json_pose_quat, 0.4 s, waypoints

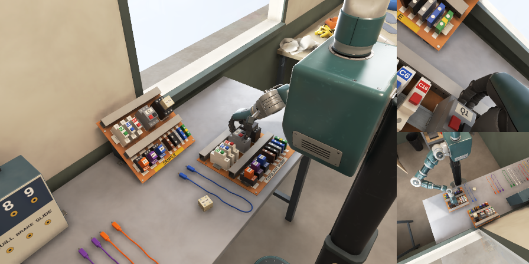R 403 -196 73, 2 -2 -100, 100 1 2, 39, tips 16 19 124, 23 73 125, 7 73 125, -10 43 56, -22 42 51. Base. Camera -97 597 883, 51 -56 -65, -75 -66 -3
{"arm": {"position": [0.403, -0.196, 0.073], "rotation": [0.013, 0.704, 0.710, 0.001], "gripper": 0.039, "thumb": [0.016, 0.019, 0.124], "index": [0.023, 0.073, 0.125], "middle": [0.007, 0.073, 0.125], "ring": [-0.010, 0.043, 0.056], "little": [-0.022, 0.042, 0.051]}, "base": [0.000, 0.000, 0.000]}

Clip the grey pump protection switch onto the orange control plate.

{"arm": {"position": [0.398, -0.198, 0.054], "rotation": [0.011, 0.704, 0.710, -0.003], "gripper": 0.024, "thumb": [0.019, 0.054, 0.113], "index": [0.022, 0.055, 0.121], "middle": [0.006, 0.055, 0.119], "little": [-0.022, 0.042, 0.050]}}
